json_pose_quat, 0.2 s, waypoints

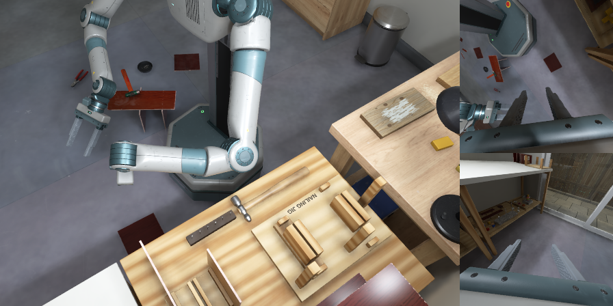R 642 -85 765, 79 22 -57, 27 -96 0, 80. L 585 195 889, -7 -38 -92, 58 73 -35, 51. Base. Camera 769 847 1987, -38 -36 -85, -72 69 3
{"right": {"position": [0.642, -0.085, 0.765], "rotation": [0.064, -0.878, -0.123, -0.458], "gripper": 0.080}, "left": {"position": [0.585, 0.195, 0.889], "rotation": [0.026, 0.309, 0.930, -0.197], "gripper": 0.051}, "base": [0.000, 0.000, 0.000]}

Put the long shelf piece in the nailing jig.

{"right": {"position": [0.643, -0.086, 0.765]}, "left": {"position": [0.618, 0.164, 0.838], "rotation": [0.000, 0.217, 0.962, -0.169]}}
